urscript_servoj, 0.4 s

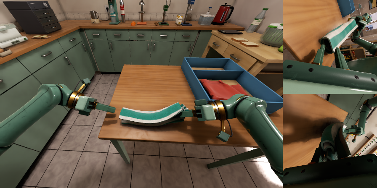R joints 31 45 -13 128 120 -82 35, 447 -125 60, 11 89 -44, -58 42 69, 30. L joints 39 55 -23 121 131 -74 21, 458 143 59, 4 -90 -44, -61 -37 70, 28. Torso joints 164. Base. Head 3 46. Camera 231 4 396, 70 4 -72, 5 -100 0
servoj([0.5409, 0.7790, -0.2183, 2.2357, 2.0930, -1.4345, 0.6062]) # right
rq_move(185) # right
servoj([0.6802, 0.9599, -0.4056, 2.1159, 2.2835, -1.3000, 0.3662]) # left
rq_move(189) # left
set_torso([0.164])
set_base([0.000, 0.000, 0.0000])
set_head([0.0523, 0.7981])

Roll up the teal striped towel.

servoj([0.5256, 0.8600, -0.1299, 2.2297, 2.2172, -1.4846, 0.5815]) # right
servoj([0.6780, 1.0291, -0.3586, 2.1023, 2.3801, -1.3468, 0.3318]) # left
